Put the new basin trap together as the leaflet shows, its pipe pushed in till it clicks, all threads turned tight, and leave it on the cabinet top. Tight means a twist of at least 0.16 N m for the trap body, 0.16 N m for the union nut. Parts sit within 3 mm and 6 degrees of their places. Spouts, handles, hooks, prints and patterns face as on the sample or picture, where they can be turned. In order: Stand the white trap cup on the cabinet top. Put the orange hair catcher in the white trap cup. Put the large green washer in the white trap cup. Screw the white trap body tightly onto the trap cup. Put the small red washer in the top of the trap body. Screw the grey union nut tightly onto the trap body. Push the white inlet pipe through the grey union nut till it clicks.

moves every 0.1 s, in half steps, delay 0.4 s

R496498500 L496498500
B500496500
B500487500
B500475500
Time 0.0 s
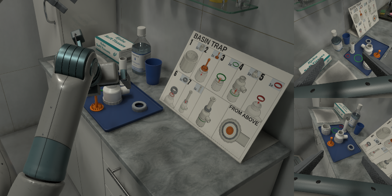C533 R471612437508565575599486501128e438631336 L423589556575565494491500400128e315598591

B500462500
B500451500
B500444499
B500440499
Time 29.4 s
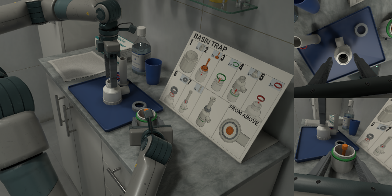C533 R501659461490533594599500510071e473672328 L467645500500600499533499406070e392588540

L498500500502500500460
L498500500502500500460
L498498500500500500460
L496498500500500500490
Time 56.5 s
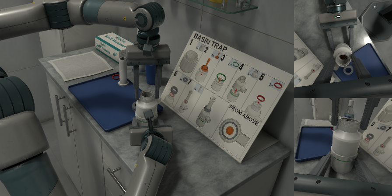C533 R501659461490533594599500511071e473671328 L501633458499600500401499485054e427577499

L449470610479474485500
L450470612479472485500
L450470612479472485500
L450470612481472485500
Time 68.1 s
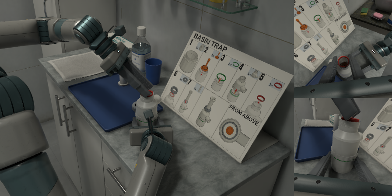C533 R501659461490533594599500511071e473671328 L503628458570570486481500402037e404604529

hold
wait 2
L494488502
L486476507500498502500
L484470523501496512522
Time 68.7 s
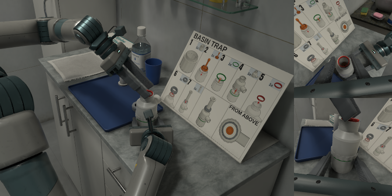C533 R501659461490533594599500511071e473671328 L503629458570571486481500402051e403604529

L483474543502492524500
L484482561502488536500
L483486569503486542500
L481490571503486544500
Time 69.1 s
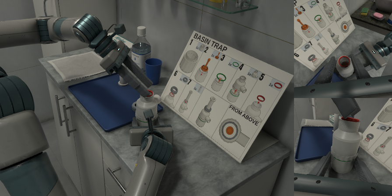C533 R501659461490533594599500511071e473671328 L502627459569571487481500402066e403604529

L481496571503486544500
L481510567503486544500
L480528562503486542500
L480554554503486542500
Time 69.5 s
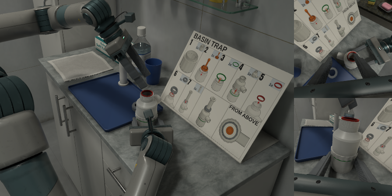C533 R501659461490533594599500511071e473671328 L500624469554584492488498401073e404594530

L481578543503486542500
L484600533503488540500
L485614521502490534500
L489610513504492528500
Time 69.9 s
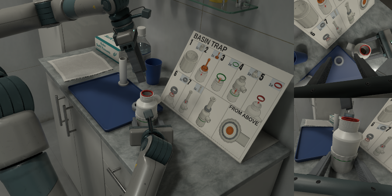C533 R501659461490533594599500511071e473671328 L497627480530595497497497400073e407586527

L490592505503494520500
L494562502503494512500
L494532500
L496510500500498502500
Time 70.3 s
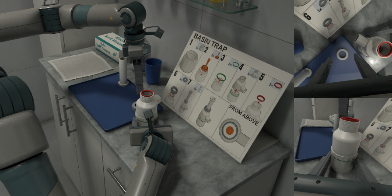C533 R501659461490533594599500511071e473671328 L495644486508600499505498400073e412590522

L496500500500500500500
hold
hold
hold
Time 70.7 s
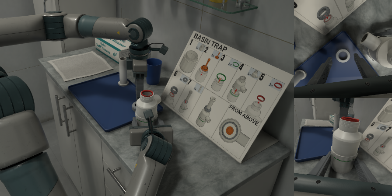C533 R501659461490533594599500511071e473671328 L494655486500600500508500400073e415595518

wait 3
L498512500
L498528500
L498538500
L498538500
L498532500
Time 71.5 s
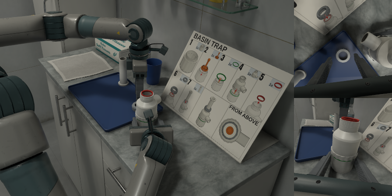C533 R501659461490533594599500511071e473671328 L494655486500600500508500400073e415596518

L496524498
L498514498
L498504500
hold
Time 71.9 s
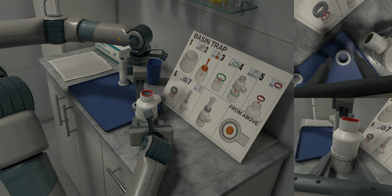C533 R501659461490533594599500511071e473671328 L494661487500600500508500400073e415599518

hold
L496496500500500500460
L496496498500500500460
L498498498500500500460
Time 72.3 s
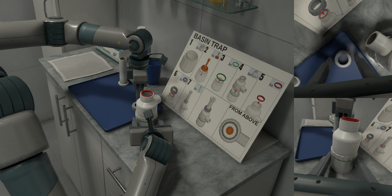C533 R501659461490533594599500511071e473671328 L494664486500600500508500400073e415601517

L498498498500500500490
L498484500500500500490
L496460500500498498490
L498426500500494498500
L496396500500490500500
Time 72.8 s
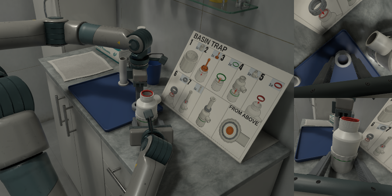C533 R501659461490533594599500511071e473671328 L494664486500600500508500400055e415601518

L498378496500486502500
L499368490500482500500e509406489
L502376472500476500500e514400477
L509388449500468500500e521394460
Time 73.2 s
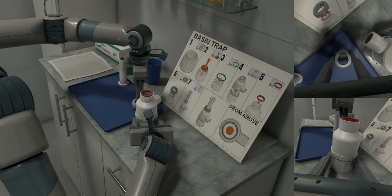C533 R501659461490533594599500511071e473671328 L494659487501600500509500400055e415598518

L515416421500460500500e530418444
L521446400500456500500
L523472392500456500500
L523486396498460500500
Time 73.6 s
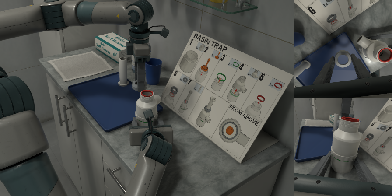C533 R501659461490533594599500511071e473671328 L495637485500600500519500402055e416583517

L518498417498468500500
L510512445500480498500
L502518474500490498500
hold
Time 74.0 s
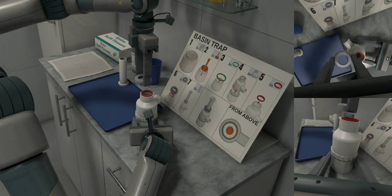C533 R501659461490533594599500511071e473671328 L498626470500600500543500410055e422571506

hold
hold
hold
L498500498
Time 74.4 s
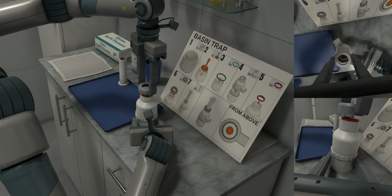C533 R501659461490533594599500511071e473671328 L501627458500600500556500417055e427571499

hold
L498504498
L496508498
L496510500
L496510500500506500500
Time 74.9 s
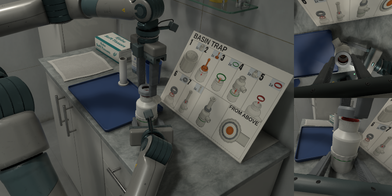C533 R501659461490533594599500511071e473671328 L501628458500600500556500417055e427572499

L496506500500544500500
L498502500500588500500
L498502500500622500500
L498502500500634500500
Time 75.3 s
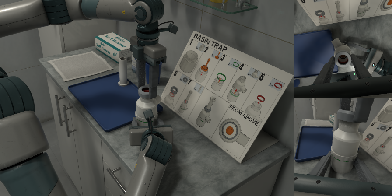C533 R501659461490533594599500511071e473671328 L501630458500600500556500417055e427573499

L496502500500638500500
L496502500500638500500
L496502500500638500500
L496502500500638500500
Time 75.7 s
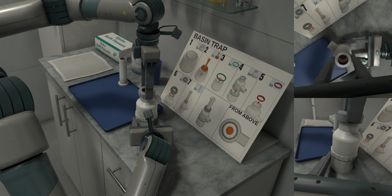C533 R501659461490533594599500510071e473671328 L501630458500600500509500400055e427573499

L496502500500638500500
L496502500500638500500
L496502500500638500500
L496500500500638500500
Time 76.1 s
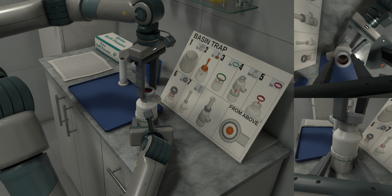C533 R501659461490533594599500511071e473671328 L501630458500600500433500426055e427574499

L496500500500640500500
L496500500502640500500e502486494
L496500500502638500500
L496500500502638500500
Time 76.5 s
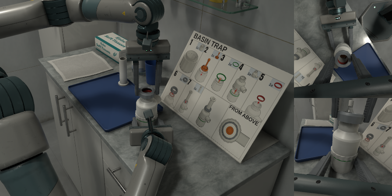C533 R501659461490533594599500511071e473671328 L501630458500600500400500498055e427574499

L498498500502636500500
L498498500502638500500
L498498500502636500500
L496498500502630500500
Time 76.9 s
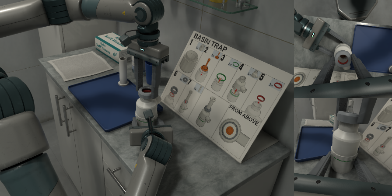C533 R501659461490533594599500511071e473672328 L501630458500600500431500573055e427573499

L496498500502590500500
L496498500500540500510
L498498500500470500509
L498498500500416500500
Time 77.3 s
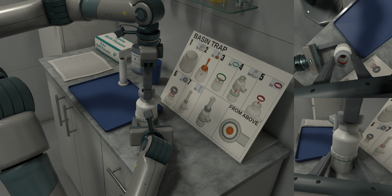C533 R501659461490533594599500511071e473672328 L501630458500600500506500600055e427573499

L498498500502380500500
L496498500500368500500
L496498500500366498500
L496498500500364498500
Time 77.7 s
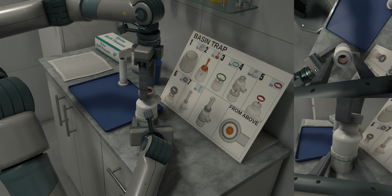C533 R501659461490533594599500511071e473672328 L501630458500600500522500597064e427574499

L496496498500364500500
L496496498500364500500
L498498498500366500500
L498498500500366500500
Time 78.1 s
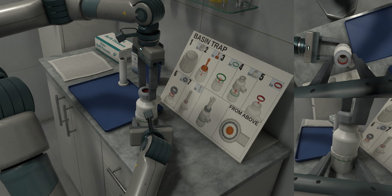C533 R501659461490533594599500511071e473672328 L501631458500600500448500585064e427573499

L496498500498364500500e500502500
L496498500500364498500
L496498500500364498500
L496498498500364500500
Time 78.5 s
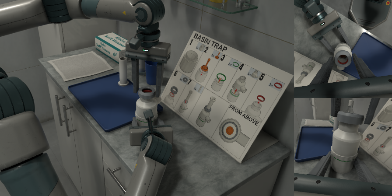C533 R501659461490533594599500511071e473672328 L501630458500600500402499520064e427571498

L498498498500364500500
L498498498500366500500
L498498500500366498500
L496498500500366498500
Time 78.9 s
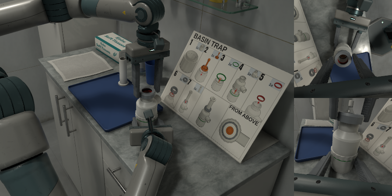C533 R501659461490533594599500511071e473672328 L501631458500600500418500443064e426570499

L496498500500364498500
L496498498500364500500
L498498500500364500500
L498496500500364500500
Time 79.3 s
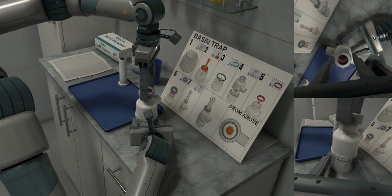C533 R501659461490533594599500511071e473672328 L501631458500600500485500401064e426568498

L498498500500364500500
L496498498498364500500
L496498500500366498500
L496496500500366498500e502492496
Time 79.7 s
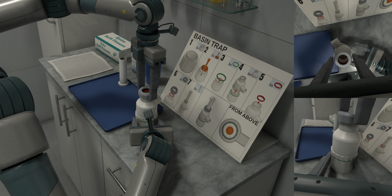C533 R501659461490533594599500511071e473672328 L501631458500600500562500421064e426566498

L498498500500366500500
L498498500498372500500
L498498500500408500500
hold
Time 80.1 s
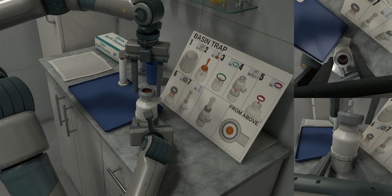C533 R501659461490533594599500511071e473672328 L501631458500600500600500491064e425563498

hold
hold
hold
L496498498500546500460
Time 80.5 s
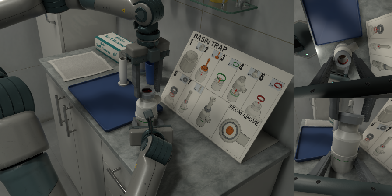C533 R501659461490533594599500511071e473671328 L501631458500600500583500555064e425561497

L496498498500590500460
L496498500500624500460
L496498500500632500490
L496498500500636500490
